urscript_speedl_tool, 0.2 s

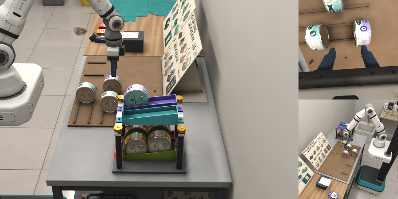R -143 895 1633, -2 100 0, 1 0 100, 57. Base. Camera 1044, 0 54 84, 100 -1 0

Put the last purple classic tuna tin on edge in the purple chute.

speedl(in_tool([0.044, 0.139, 0.078, -0.02, -0.03, -0.04]), a=5)
rq_move(123)
set_base([0.000, 0.000, 0.00])
